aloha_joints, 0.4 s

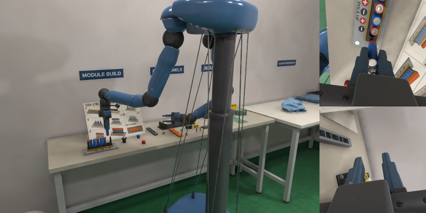R joints -37 -26 82 -132 -34 63, 392 -100 112, 97 20 -15, 18 -17 97, 32. L joints 18 17 82 0 -98 48, 517 358 144, 0 0 -100, 92 -40 0, 17. Torso joints 831. Base. Camera -651 1222 645, 62 -75 -25, -77 -63 -1
[0.317, 0.291, 1.426, 0.004, -1.716, 0.846, 0.18, -0.639, -0.452, 1.435, -2.304, -0.597, 1.102, 0.34, 0.831, 0.000, 0.000, 0.000]

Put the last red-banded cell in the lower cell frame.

[0.316, 0.293, 1.316, 0.004, -1.609, 0.846, 0.14, -0.639, -0.452, 1.435, -2.303, -0.597, 1.101, 0.34, 0.831, 0.000, 0.000, 0.000]
